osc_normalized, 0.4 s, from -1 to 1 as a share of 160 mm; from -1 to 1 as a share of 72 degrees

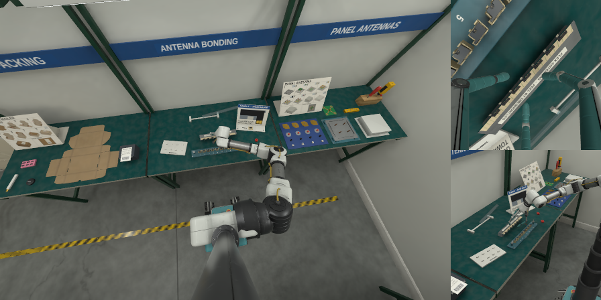R 681 -51 50, 44 10 -89, 87 20 45, 74, tips 0 -44 199, 37 21 200, -38 22 200. Base. Camera 39 -16 1161, 41 -6 -91, -16 -99 0

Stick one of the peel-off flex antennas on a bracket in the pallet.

[-0.010, -0.060, 0.115, 0.017, -0.010, -0.028, 0.29, 0.000, 0.046, -0.004, -0.044, -0.028, 0.000, 0.047, -0.028, 0.000, 0.000, 0.000, 0.000]
